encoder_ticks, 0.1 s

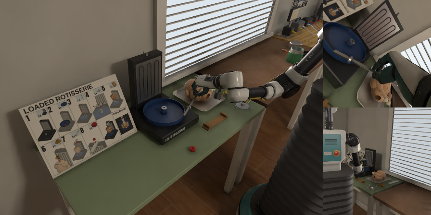R joints 9 15 92 -40 -77 51, 451 -468 973, -3 -44 -90, 58 -74 35, 3, tips 15 35 124, 24 53 126, 7 54 125, -11 43 56, -22 42 51. Torso joints 459. Base. Camera 1029 346 1609, -34 -73 -60, -91 42 1
2149,2223,3093,1597,1169,2627,3,15,35,124,24,53,126,7,54,125,-11,43,56,-22,42,51,459,0,0,2048

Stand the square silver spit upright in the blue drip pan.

2168,2222,3053,1532,1239,2568,0,17,50,119,22,45,123,6,49,122,-11,43,56,-21,41,52,459,0,0,2048
